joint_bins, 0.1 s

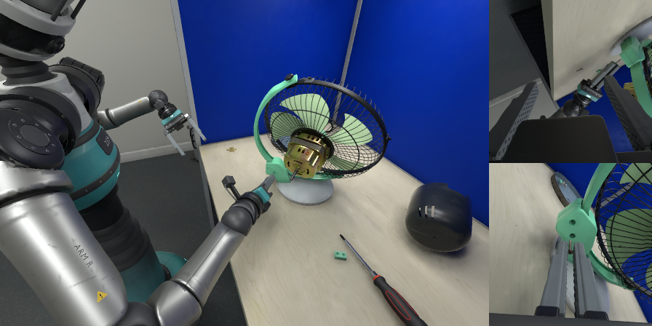R joints 25 45 -54 104 -122 5 -59, 475 -24 62, 66 73 -20, 60 -35 72, 6. L joints -34 40 33 131 -81 73 -86, 273 200 97, 39 -75 -53, 89 17 42, 80. Torso joints 157. Camera 256 -515 507, 22 78 -58, 95 -30 -3

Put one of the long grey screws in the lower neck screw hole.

130 126 127 126 128 128 128 1 128 128 128 128 128 128 128 255 128
